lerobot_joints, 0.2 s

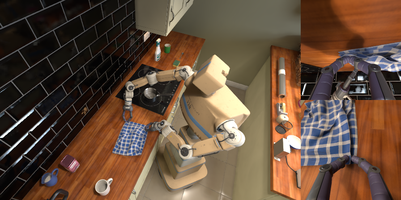R joints 57 38 -59 47 -61 12 128, 521 -287 930, 29 58 -76, 79 -59 -15, 4, tips 0 -12 149, 0 9 148. L joints 47 -8 -88 74 -19 -48 -18, 382 -170 926, 47 -52 -72, 74 67 0, 0, tips 0 3 144, 0 -7 146. Torso joints 630. Camera 625 515 2165, -24 -60 -77, -94 34 3
{"right_j1.pos": 56.9, "right_j2.pos": 37.9, "right_j3.pos": -58.7, "right_j4.pos": 47.4, "right_j5.pos": -60.9, "right_j6.pos": 12.0, "right_j7.pos": 127.5, "right_grip.pos": 3, "right_thumb_x.pos": 0.0, "right_thumb_y.pos": -11.6, "right_thumb_z.pos": 148.5, "right_index_x.pos": 0.0, "right_index_y.pos": 8.9, "right_index_z.pos": 148.0, "left_j1.pos": 47.4, "left_j2.pos": -7.9, "left_j3.pos": -87.8, "left_j4.pos": 73.9, "left_j5.pos": -19.5, "left_j6.pos": -48.4, "left_j7.pos": -18.0, "left_grip.pos": 0, "left_thumb_x.pos": 0.0, "left_thumb_y.pos": 3.2, "left_thumb_z.pos": 144.5, "left_index_x.pos": 0.0, "left_index_y.pos": -6.5, "left_index_z.pos": 145.7, "t1.pos": 630.0}

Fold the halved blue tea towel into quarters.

{"right_j1.pos": 56.9, "right_j2.pos": 37.9, "right_j3.pos": -58.6, "right_j4.pos": 47.3, "right_j5.pos": -60.7, "right_j6.pos": 11.9, "right_j7.pos": 127.5, "right_grip.pos": 6, "right_thumb_x.pos": 0.0, "right_thumb_y.pos": -16.6, "right_thumb_z.pos": 146.5, "right_index_x.pos": 0.0, "right_index_y.pos": 16.9, "right_index_z.pos": 147.0, "left_j1.pos": 47.3, "left_j2.pos": -7.8, "left_j3.pos": -87.9, "left_j4.pos": 73.7, "left_j5.pos": -19.7, "left_j6.pos": -48.3, "left_j7.pos": -18.0, "left_grip.pos": 0, "left_thumb_x.pos": 0.0, "left_thumb_y.pos": -19.3, "left_thumb_z.pos": 130.6, "left_index_x.pos": 0.0, "left_index_y.pos": 26.9, "left_index_z.pos": 123.0, "t1.pos": 629.9}
